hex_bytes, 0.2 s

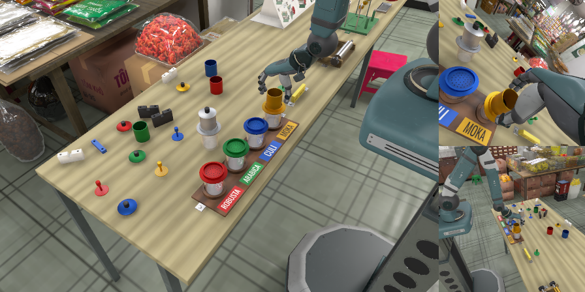R 143 641 847, -1 100 1, -77 -1 64, 69, tips 15 5 125, 23 89 126, 6 89 125. Base. Camera 775, -3 71 70, 100 5 0

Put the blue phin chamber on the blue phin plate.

7ED84C6E27FF7FA820466800800800800800800800800800800800800
